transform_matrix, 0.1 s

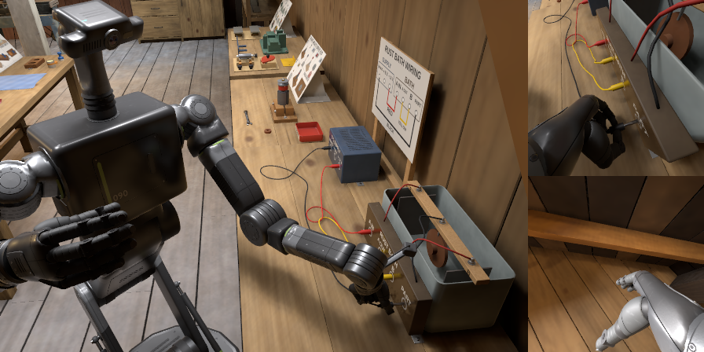R 404 -179 522, 25 96 9, 86 -26 43, 96, tips 15 -12 123, 21 106 124, 4 106 125, -13 107 122, -28 104 102. L 581 309 44, 48 12 -87, 75 -57 34, 2, tips 18 -34 106, 18 -57 108, 6 -45 63, -10 -43 56, -22 -42 51. Base. Camera 831 -324 840, -60 58 -55, 71 70 -3
right matrix: -0.437 0.864 0.249 0.404 0.028 -0.264 0.964 -0.179 0.899 0.428 0.092 0.522; gripper: 0.096; thumb: 0.015 -0.012 0.123; index: 0.021 0.106 0.124; middle: 0.004 0.106 0.125; ring: -0.013 0.107 0.122; little: -0.028 0.104 0.102
left matrix: 0.458 0.750 0.478 0.581 0.813 -0.570 0.116 0.309 0.359 0.336 -0.871 0.044; gripper: 0.002; thumb: 0.018 -0.034 0.106; index: 0.018 -0.057 0.108; middle: 0.006 -0.045 0.063; ring: -0.010 -0.043 0.056; little: -0.022 -0.042 0.051
base: 0.000 0.000 0.000

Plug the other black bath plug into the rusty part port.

right matrix: -0.438 0.864 0.249 0.404 0.028 -0.264 0.964 -0.179 0.898 0.429 0.092 0.522
left matrix: 0.457 0.749 0.480 0.585 0.813 -0.571 0.116 0.313 0.360 0.337 -0.870 0.044; gripper: 0.000; thumb: 0.019 -0.043 0.102; index: 0.020 -0.047 0.102; ring: -0.010 -0.043 0.055; little: -0.021 -0.042 0.051
